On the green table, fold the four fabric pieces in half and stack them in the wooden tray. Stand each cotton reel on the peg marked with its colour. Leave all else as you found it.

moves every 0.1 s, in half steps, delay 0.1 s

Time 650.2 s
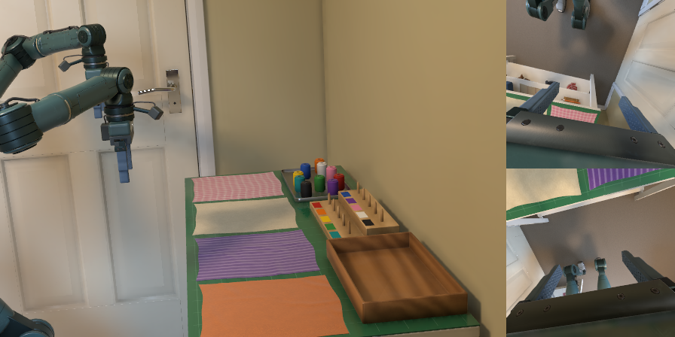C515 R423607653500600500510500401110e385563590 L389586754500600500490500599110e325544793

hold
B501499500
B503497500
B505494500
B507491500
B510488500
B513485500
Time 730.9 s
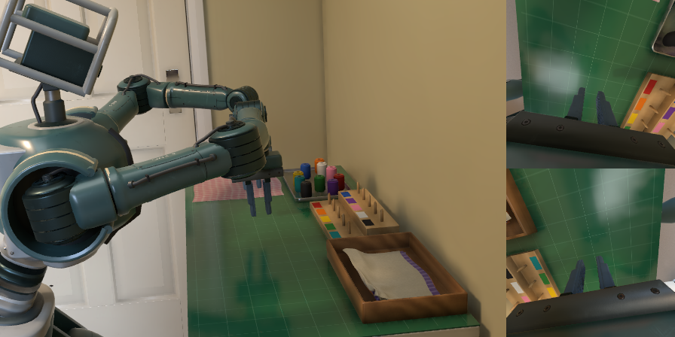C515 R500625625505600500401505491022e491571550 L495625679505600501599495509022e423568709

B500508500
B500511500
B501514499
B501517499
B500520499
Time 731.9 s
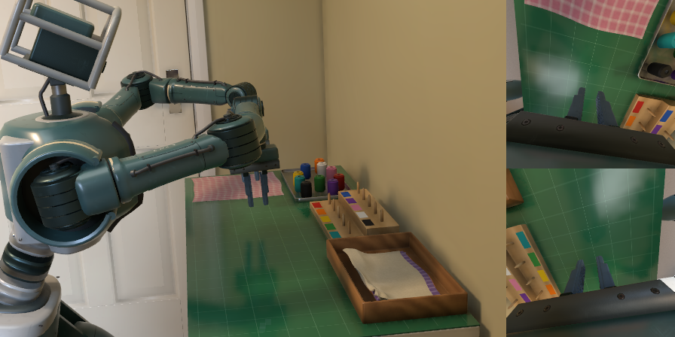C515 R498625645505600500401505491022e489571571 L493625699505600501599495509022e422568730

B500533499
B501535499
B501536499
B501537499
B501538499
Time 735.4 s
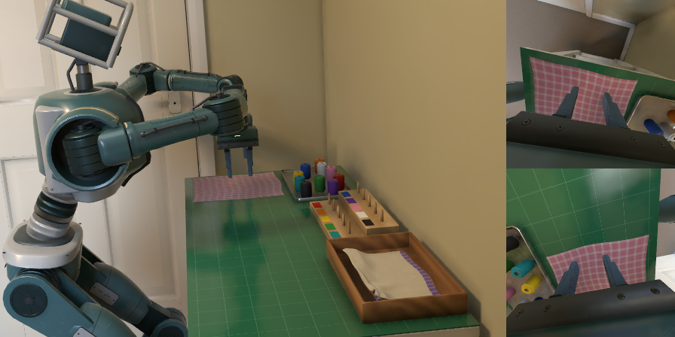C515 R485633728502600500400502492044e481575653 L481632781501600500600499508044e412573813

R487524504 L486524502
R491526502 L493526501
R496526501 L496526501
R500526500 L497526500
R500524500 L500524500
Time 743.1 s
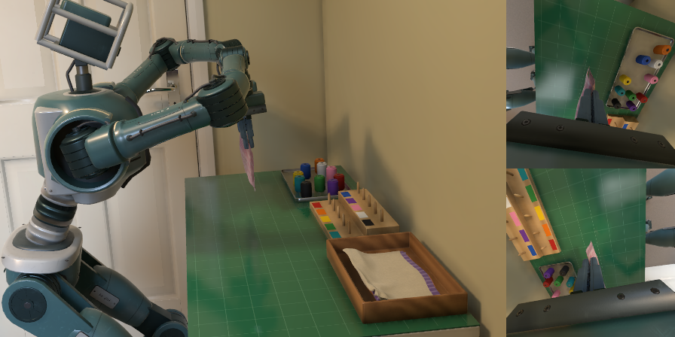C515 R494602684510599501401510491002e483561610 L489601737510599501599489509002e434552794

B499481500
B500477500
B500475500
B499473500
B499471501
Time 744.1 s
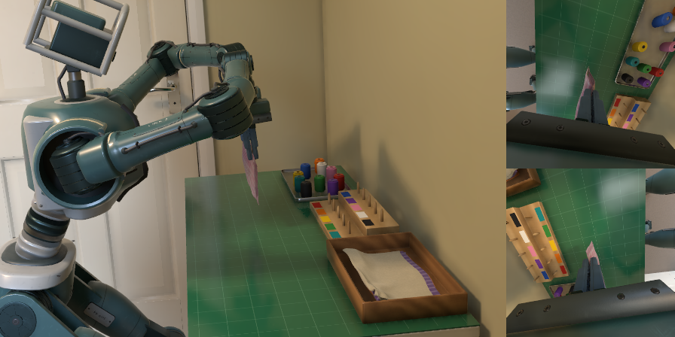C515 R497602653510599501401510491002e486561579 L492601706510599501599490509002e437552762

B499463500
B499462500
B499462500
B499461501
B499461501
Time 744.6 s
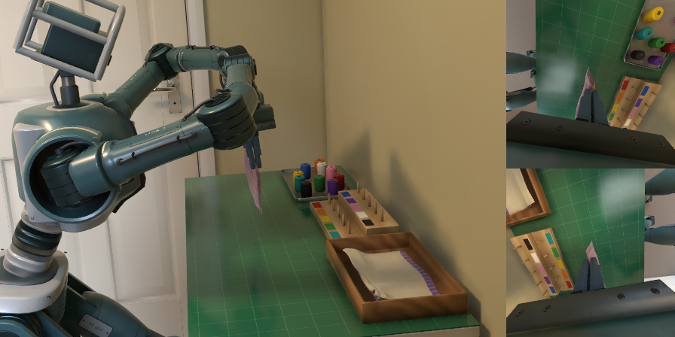C515 R498602632510599501401510491002e488561558 L493601685510599501599489509002e438552741

B499462500
B500463500
B500464500
B499466500
B499468500
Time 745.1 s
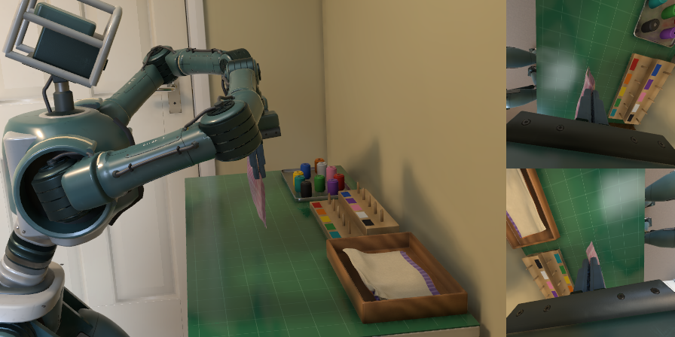C515 R500602612510599501401510491002e490561538 L495601664510599501599490509002e440552721

B499469500
B499470500
B499472500
B500475500
B500478500
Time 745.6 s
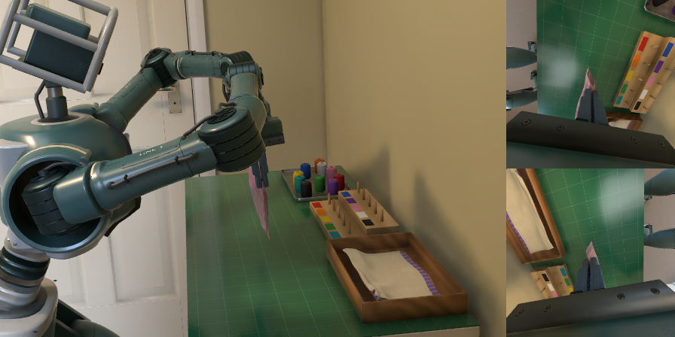C515 R501602597510599501401510491002e491561524 L496601650510599501599489509002e441552707

B500480501
L500500500 B500483501
B500487500
B499490500
B499492500
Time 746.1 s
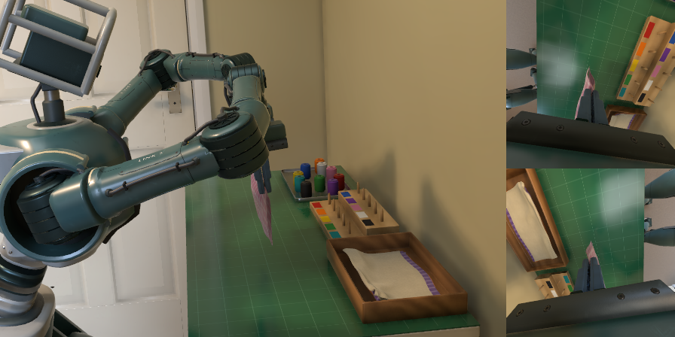C515 R503602587510599501401510491002e492561513 L497601640510599501599490509002e442552696

B500495500
hold
hold
hold
hold
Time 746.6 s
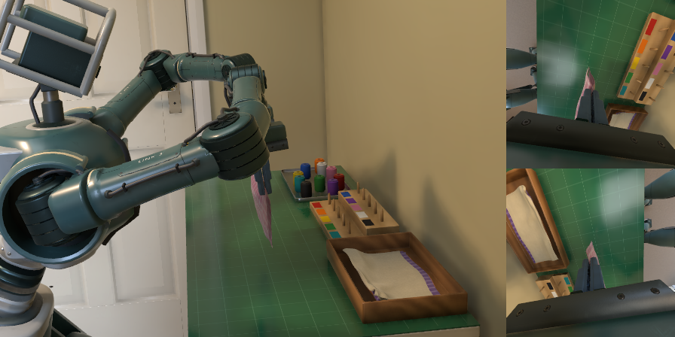C515 R503602586510599501401510491002e492561512 L497601639510599501599489509002e442552695

hold
hold
hold
R503500494 L503500494
R524498467502500496500 L524498467502500496500
R545496437500500492500 L545496440502500493500
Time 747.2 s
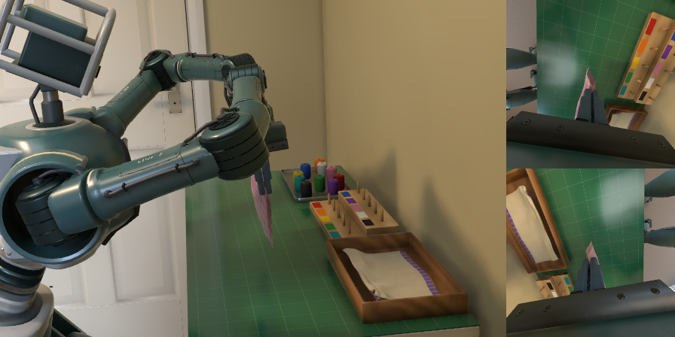C515 R503602585511599501401511490002e492561509 L498601638511599501599489509002e445551693

R554496426500500492500 L554496426500500492500
R554496429500500492500 L554496429500500489500e552478441
R552496433500500492500 L554496434500500489500e545478440
R551496434502500490500 L555496436502500490500
R554498437500500489500 L554498440502500490500
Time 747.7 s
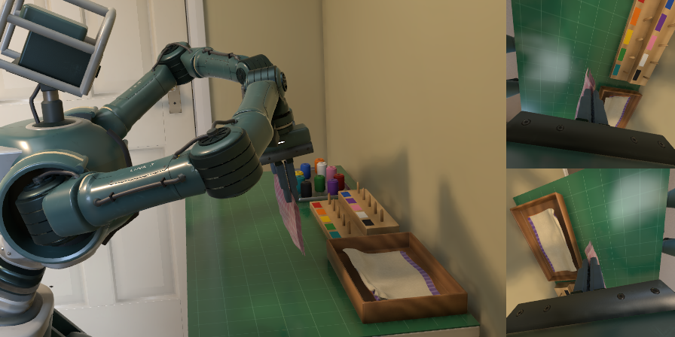C515 R516601567518598502402518490002e489563495 L511600620518598502598482509002e456546680

R553498443499500490500 L552496444500500489500
R550498451500500492500 L552498453500500489500
R548498458502500490500 L551498458502500490500
R550498462500502489500 L551498464502500490500e523498454
R548498469500500489500 L548498472500498489500e517498460
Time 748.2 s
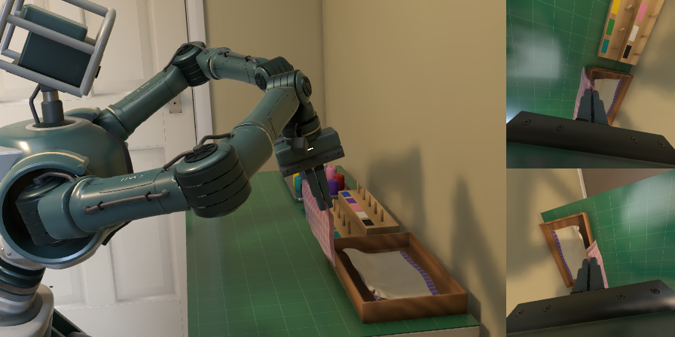C515 R530600552527596503404527491002e485566485 L525600605526596503596473509002e467546664

R546498479500500492500 L548498481500498489500e514502468
R544498486500500492500 L547498489502500490500
R546498493502500490500 L547500495502500490500
R548500496500500489500 L548500499500500489500
R550500498500500489500 L550500501500500489500
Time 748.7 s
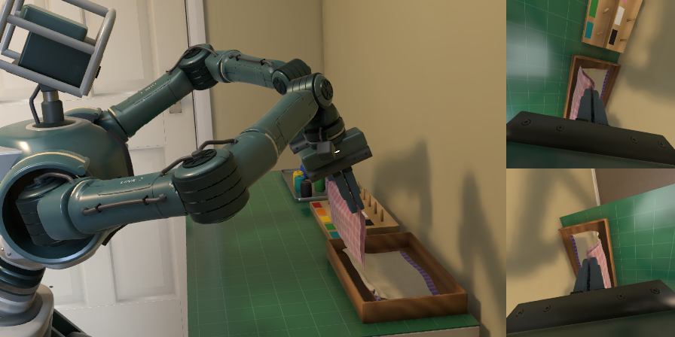C515 R544600546536593504407536491002e485568484 L539599599536593504593464509002e472548655

R550500501502500487500 L551500502503500489500
R551502499502500487500 L551502502503500489500
R551502499500500489500 L551502502502500487500e509506478
R548502502500500489500 L549502504502500487500
R547502503502500487500 L547502503500500489500
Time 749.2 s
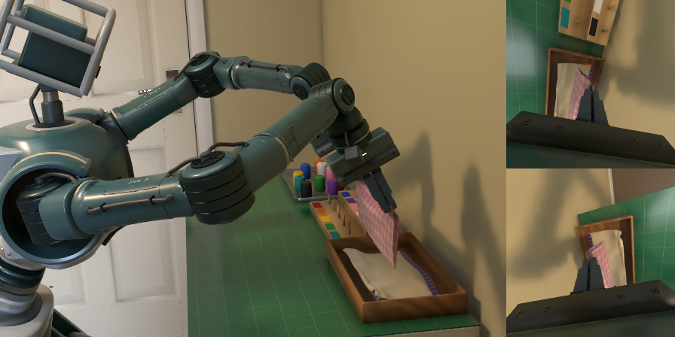C515 R558600546545589505411545491002e487569488 L553600599545589505589454508002e475551648

R542502502502500490500 L544504503502500490500
R540504502500502492500 L539504505502500490500
R534504501502502493500 L531504504
R527504503500500494500 L525504504502500496500
R521506502 L521506502502500496500
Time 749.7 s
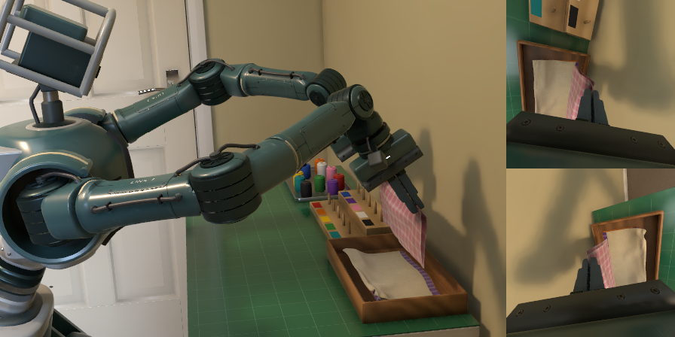C515 R569601547552585505415552492002e489571492 L564601599552585505585448508002e477555644

R517508501500500497500 L518510502
R517512501 L517512504500500497500
R514516501 L515516502
R513518502 L513520502
R511520500500500497500 L511520503
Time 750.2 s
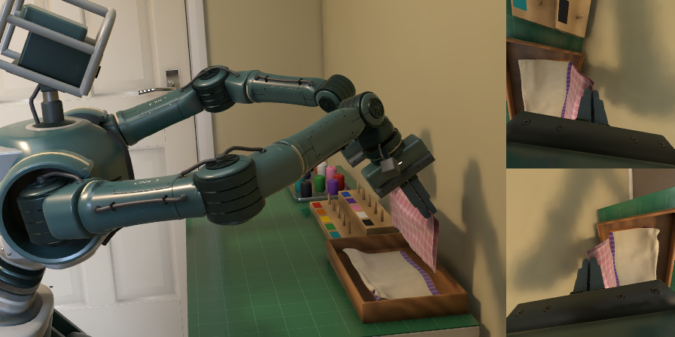C515 R574605547553584505416554492002e491572494 L569604600553584505584446508002e479559642

R508524500 L507522502
R504522499 L504522502
R501512499 L503514500
hold
R500500500
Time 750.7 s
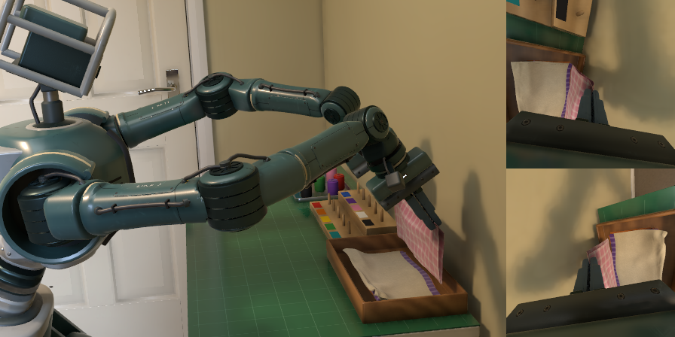C515 R575609547554584506417555492002e491575494 L570609600554584505584446508002e480561641

hold
hold
hold
R500508500 L499506501e497494500
R500516500 L499514501
R499518499 L500518500
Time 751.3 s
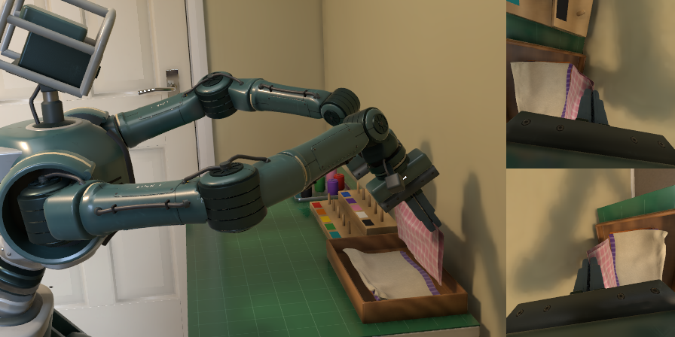C515 R575611547554584505417554492002e491576494 L570610600554584505584446508002e480561641

R499518499 L500518500
R500518500e497502494 L500518500
R499516499e499500496 L499518501
R493514498 L492516500
R487516498 L486516499
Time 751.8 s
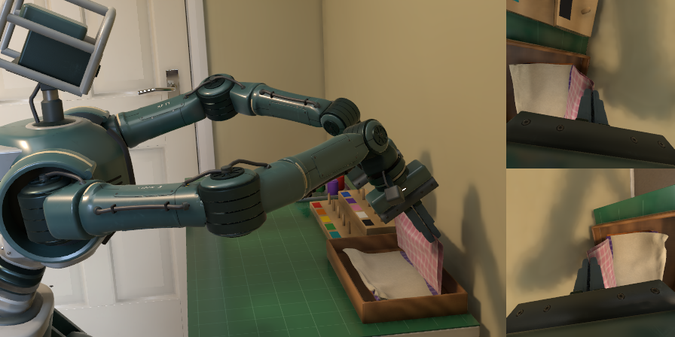C515 R574616547554584506417554492002e491577492 L569616600554584505584446508002e480563642

R480514496500500503500 L482514498
R478516496 L478516496500500503500
R478518496500500503500 L476516498
R478520496498500504500 L477518499500500503500
R479520498 L479520498500500503500
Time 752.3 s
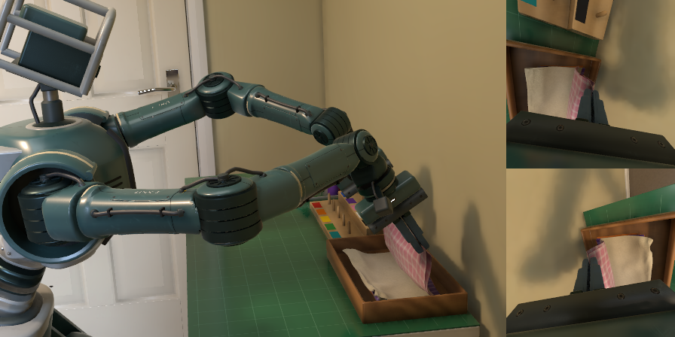C515 R568621546552585505415552492002e489578488 L563620599552585505585447508002e479562646

R480520496500500503500 L479520498500498506500
R480520496500500503500 L479520498
R478520496498500504500 L479520498500500503500
R479520498498500504500 L479520498
R480520496 L479520498500500503500
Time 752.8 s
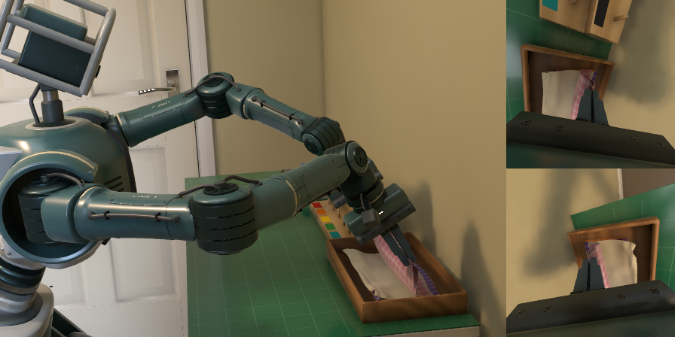C515 R563625546550587505414550491002e488580486 L558625599550587505586450508002e479562648

R479520495500500503500 L479520498498500504500
R479518498500500503500 L479520498498500504500e498498504
R479518498500500503500 L479520498500500503500
R479518495500500503500 L480518496501500504500
R480518496498500504500 L479518498
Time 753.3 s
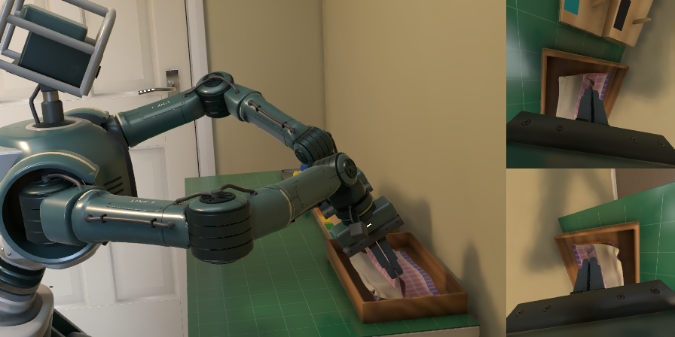C515 R557631545548588505413548491002e487582483 L552630598547588505588452508002e479562650

R479518498498500504500 L479518498500500503500
R479518498500500503500 L480516499500500503500
R480516496500500503500 L479516498500500503500
R480514496500502503500 L479514498500500503500
R480514496500500503500 L482514498500500503500
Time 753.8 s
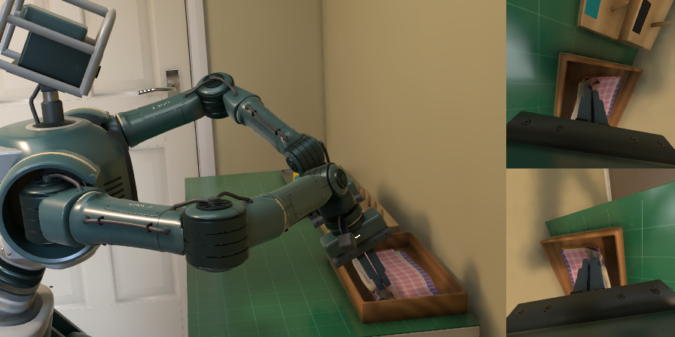C515 R551636544545589504411545492002e485584480 L546635597545589505589455508002e479563652

R487510498500500503500 L489508500
hold
hold
L500500500
R501498499500500500522 L500500500500500500522
hold
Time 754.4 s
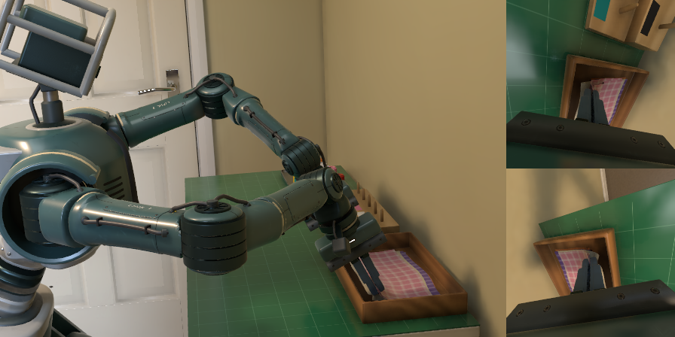C515 R549637544544590505410544492002e484584479 L545636597544590504589456508002e479563653

R500500500 L499500499
R499500501 L499500499
hold
hold
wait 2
R497498500 L497498500
